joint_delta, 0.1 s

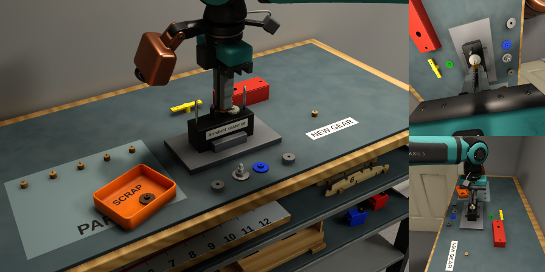R joints -35 10 87 0 83 -57, 635 406 108, 0 0 -100, -100 -4 0, 8. Camera 6 755 520, 74 -36 -56, -45 -89 -2

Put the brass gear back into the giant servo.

R500500507500493500492
